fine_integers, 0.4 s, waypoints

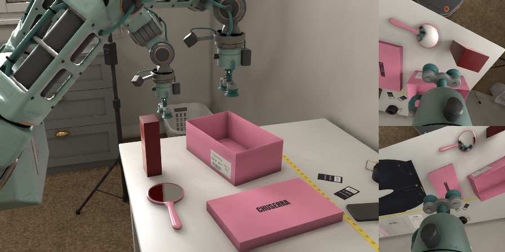R 567 -51 379, 0 0 -100, 0 100 0, 40. L 466 228 230, 0 0 -100, -15 99 0, 40. Camera 269 -880 672, 22 89 -39, 97 -25 -2
56735,-5060,37941,-8,31414,2,4000,46569,22761,23004,-2326,31304,-40,4000

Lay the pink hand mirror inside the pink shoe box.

56743,-5092,37921,-8,31418,8,4000,43821,15426,10452,-3591,31112,-157,4000
